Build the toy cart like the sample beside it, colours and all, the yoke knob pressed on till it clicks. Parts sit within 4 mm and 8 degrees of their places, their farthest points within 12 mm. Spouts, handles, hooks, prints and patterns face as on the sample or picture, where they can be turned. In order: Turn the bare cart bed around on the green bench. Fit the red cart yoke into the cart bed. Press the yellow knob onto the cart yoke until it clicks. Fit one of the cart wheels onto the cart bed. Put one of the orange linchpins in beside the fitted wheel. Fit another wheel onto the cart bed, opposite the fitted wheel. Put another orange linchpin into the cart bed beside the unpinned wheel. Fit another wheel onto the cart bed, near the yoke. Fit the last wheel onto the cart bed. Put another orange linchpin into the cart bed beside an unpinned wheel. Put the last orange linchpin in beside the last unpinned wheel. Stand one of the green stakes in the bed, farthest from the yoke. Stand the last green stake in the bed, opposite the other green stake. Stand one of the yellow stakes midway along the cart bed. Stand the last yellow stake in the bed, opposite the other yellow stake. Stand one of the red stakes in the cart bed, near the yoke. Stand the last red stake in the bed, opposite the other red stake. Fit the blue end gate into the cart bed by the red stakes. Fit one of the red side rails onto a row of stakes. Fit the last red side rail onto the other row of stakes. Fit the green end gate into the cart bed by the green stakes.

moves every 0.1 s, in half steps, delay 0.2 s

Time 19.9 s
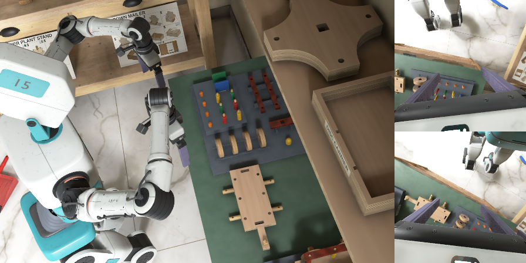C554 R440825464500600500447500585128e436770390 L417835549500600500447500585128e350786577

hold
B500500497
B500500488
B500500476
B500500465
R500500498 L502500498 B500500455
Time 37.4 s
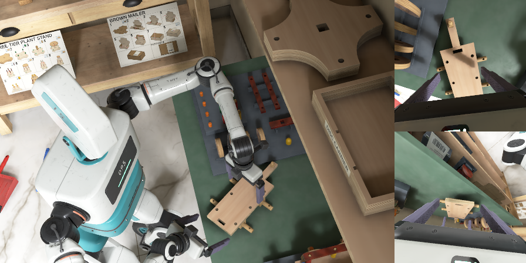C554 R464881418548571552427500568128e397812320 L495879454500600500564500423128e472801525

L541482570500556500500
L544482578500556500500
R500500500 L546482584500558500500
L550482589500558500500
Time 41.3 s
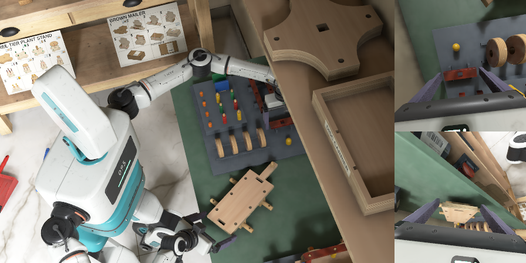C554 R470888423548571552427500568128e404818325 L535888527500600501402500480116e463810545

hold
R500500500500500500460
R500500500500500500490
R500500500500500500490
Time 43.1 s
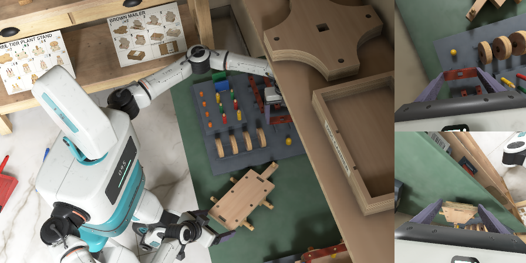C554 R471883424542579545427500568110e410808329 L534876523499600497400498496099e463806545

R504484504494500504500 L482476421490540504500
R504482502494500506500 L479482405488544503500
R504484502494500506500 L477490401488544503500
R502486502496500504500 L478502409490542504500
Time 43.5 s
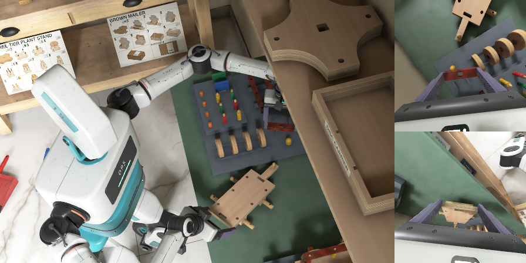C554 R471880425538583541427500568110e414803332 L531870508495599491403497523099e464804543

R502488502498500502500 L480510423490538504500
R502490502498500502500 L483516441490530504500
L488522457492524504500
L490538465494526502500
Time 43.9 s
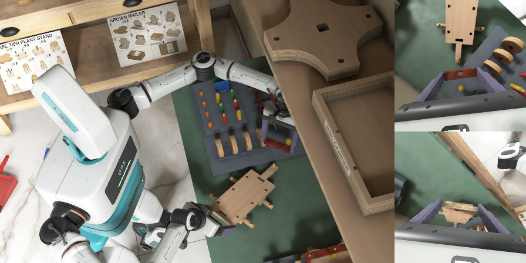C554 R472877426535586538427500568110e416799335 L526871489488598485415498552099e468805536

L487552469494526502500
L491546482494516502500
L496528494498506500500
L498514498
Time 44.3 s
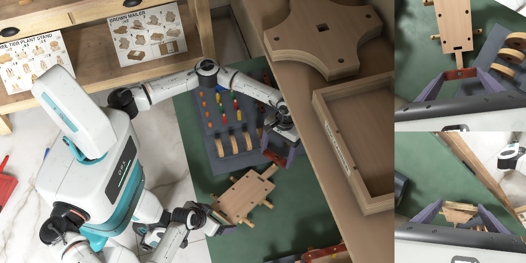C554 R472877426535586538427500568110e416799335 L524880481483597483426499567099e470809531

L498508498
L498504500
R500498500 L500502500
hold
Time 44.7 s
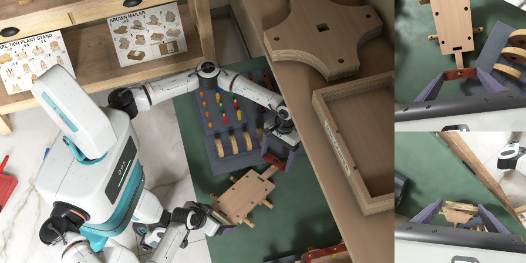C554 R472877426535586538427500568110e416799335 L523883481483597483427499568099e470811530

L500500500
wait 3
L498502500500500496500
L496506500502500494500
L496508500
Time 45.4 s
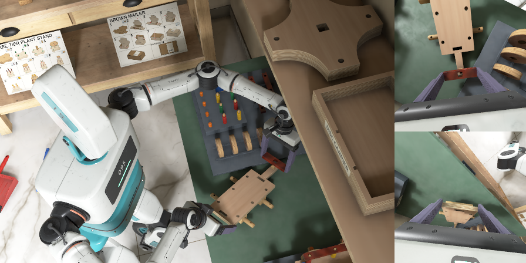C554 R472877426535586538427500568110e416799335 L523884481483597483427499568099e470811531

L496508498
L496510498
L498510500e500496500
L498510500
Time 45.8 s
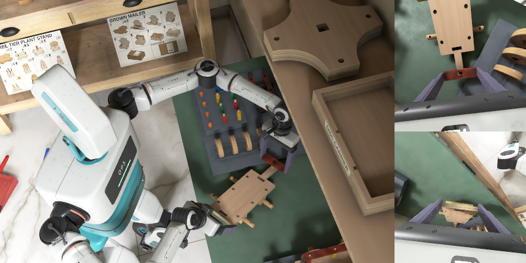C554 R472877426535586538427500568110e416799335 L522885480486598484427501568099e469812532

L498508498
L498510496
L498510498
L498510498
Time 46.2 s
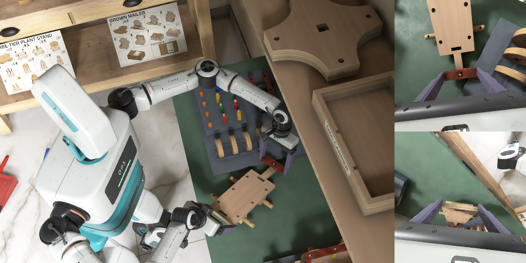C554 R472877426535586538427500568110e416799335 L522887480486598484427500568099e469811532

L498510498
L498510498
L498508498
hold
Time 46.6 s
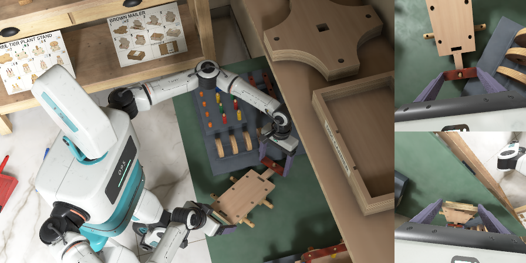C554 R472877426535586538427500568110e416799335 L522890480486598484427500568099e470812532

hold
hold
L500500500500500500511
hold
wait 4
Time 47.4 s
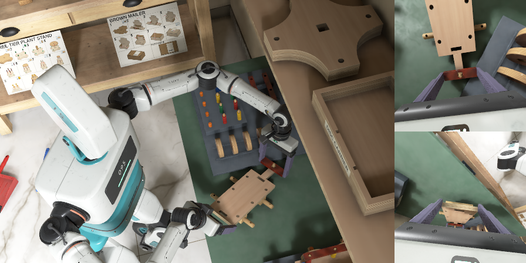C554 R472877426535586538427500568110e416799335 L522890480486598484427500568099e470813532

L500498500
L502486502
L506470506502496498500
L509456514504486498500
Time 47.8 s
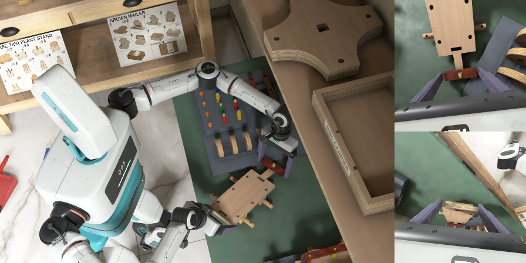C554 R472877426535586538427500568110e416799335 L521890479486598484427500568110e470813532

L515450523506478498460
L519456527506476498460
L520466533506476498460
L530470548508470498500
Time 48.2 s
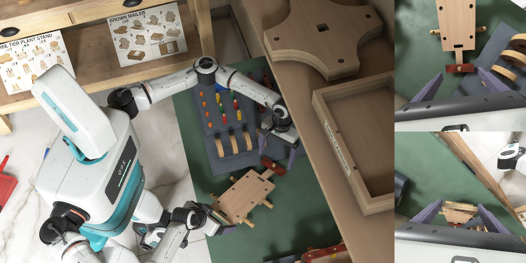C554 R472877426535586538427500568110e416798335 L524880483489598486419499559110e469809534

L539470562510462496460
L543478570510458496463
L541488568510458496500
L533504554510464494500
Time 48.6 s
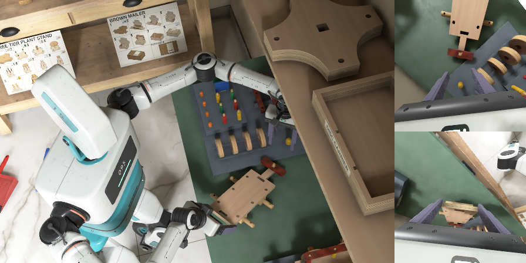C554 R472877426535586538427500568110e416799335 L531873495494599490407498536070e468805535

L522520537508470496500
L515540527508470496500
L511552519508470496500
L508542508506480498500
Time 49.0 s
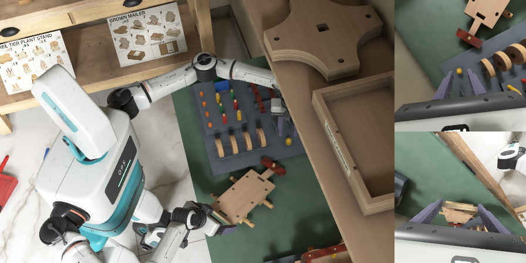C554 R472877426535586538427500568110e416799335 L538876506498600496400499510044e469805535

L502526502
L500514500500498498500
L500510502
hold
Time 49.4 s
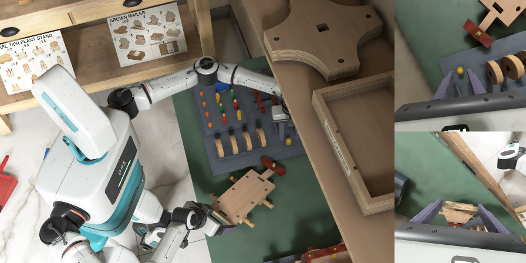C554 R472877426535586538427500568110e416799335 L539884508500600499400500497044e469809533

hold
hold
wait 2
L500516500502500500500
L500532500
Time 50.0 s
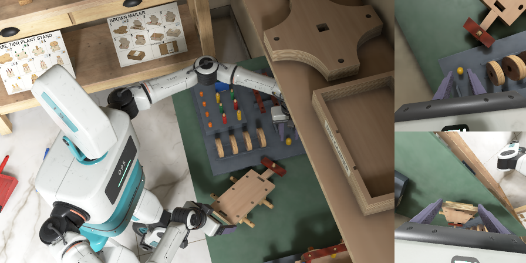C554 R472877426535586538427500568110e416799335 L539885508500600499400500497044e469809534

L500534500
L500524500
L498512500
hold
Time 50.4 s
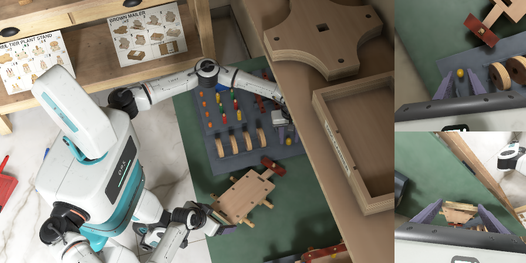C554 R472877426535586538427500568110e416799335 L539891508500600500400500497044e469811533

hold
L500500500500500500466
hold
hold
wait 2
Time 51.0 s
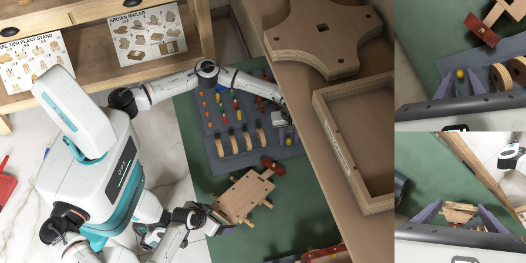C554 R472877426535586538427500568110e416799335 L539892508500600500400500497044e469812533

hold
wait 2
L500488500
L498474496500500502500
L489466479496500504500
